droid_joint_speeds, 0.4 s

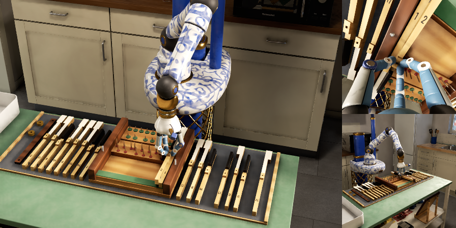R joints -46 41 -43 108 44 43 69, 513 106 80, 8 4 -100, -1 -100 -4, 6, tips 0 -15 146, 5 7 143, -5 7 142. Torso joints 519. Base. Camera 1909 507 1197, -80 -23 -55, -27 96 1

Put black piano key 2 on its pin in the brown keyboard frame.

[0.00, 0.00, 0.00, 0.00, 0.00, 0.00, 0.00, 1.00, 0.000, -0.062, 0.035, 0.050, 0.041, 0.048, -0.050, 0.038, 0.045, 0.000, 0.000, 0.000, 0.000]
